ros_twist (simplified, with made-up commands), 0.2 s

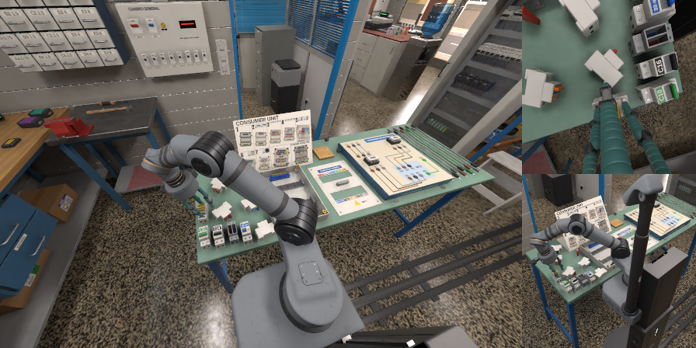R 489 251 66, -3 -25 -97, -91 -38 13, 53. Base. Camera 16 145 734, 65 -21 -73, -30 -95 0

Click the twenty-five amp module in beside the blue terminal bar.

twist: {linear: {x: -0.001, y: 0.002, z: 0.019}, angular: {x: 0.00, y: 0.00, z: 0.00}}
gripper: {position: 0.040}
cmd_vel: {linear: {x: 0.000, y: 0.000}, angular: {z: 0.00}}
